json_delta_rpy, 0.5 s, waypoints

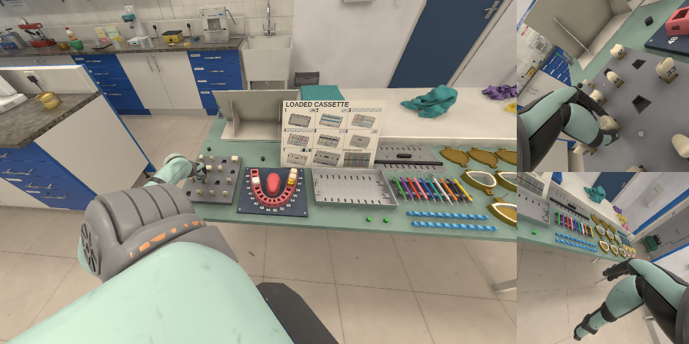R 438 -224 1041, 0 0 -100, 100 0 0, 81, tips 13 -10 103, 18 89 104, 3 90 105. L 193 648 825, 0 0 -100, -70 -72 0, 12, tips 13 -21 105, 13 -54 105, 5 -36 62. Base. Head 52 45. Camera 77 66 1430, 39 55 -74, 78 -62 -5

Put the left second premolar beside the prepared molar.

{"right": {"position": {"x": 0.4, "y": 0.1, "z": -0.2}, "rotation": {"roll": 0.1, "pitch": 0.0, "yaw": 0.0}}, "left": {"position": {"x": -0.6, "y": -0.5, "z": 13.4}, "grip": 0.00, "thumb": {"thumb_x": 1.0, "thumb_y": -15.6, "thumb_z": -4.1}, "index": {"index_x": 2.2, "index_y": 14.5, "index_z": -4.1}, "middle": {"middle_x": 0.0, "middle_y": -0.1, "middle_z": -5.2}}, "base": {"forward": 0.2, "left": -1.2, "turn_left": 0.0}, "head": {"pan": -0.9, "tilt": 0.2}}
